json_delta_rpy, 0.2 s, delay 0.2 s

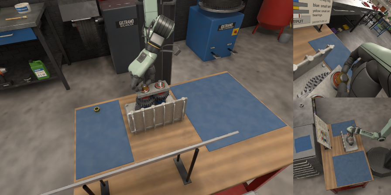R 551 74 175, -1 0 -100, 74 -67 -1, 12, tips 18 35 129, 25 77 132, 8 54 76, -13 52 67. Base. Camera 1082 242 666, -68 -20 -70, -23 97 -6

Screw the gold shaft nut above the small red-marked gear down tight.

{"arm": {"position": {"x": -0.5, "y": -0.1, "z": 0.4}, "grip": 0.15, "thumb": {"thumb_x": -0.2, "thumb_y": -4.2, "thumb_z": 0.2}, "index": {"index_x": -0.1, "index_y": 3.4, "index_z": -0.7}}}
